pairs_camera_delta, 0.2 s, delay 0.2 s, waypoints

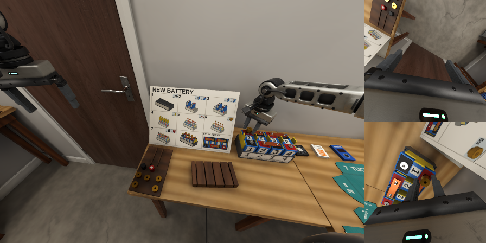R 319 34 574, 1 74 67, -61 -53 59, 31. L -393 -48 369, 0 74 67, -98 12 -13, 110. Base. Camera 535, 0 -74 -67

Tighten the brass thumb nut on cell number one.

R: position x=-1 y=+0 z=+1 rotation rx=-0.1 ry=-40.9 rz=-37.3 | L: position x=+0 y=+0 z=+0 | base forward=+0 left=+0 turn_left=+0.0
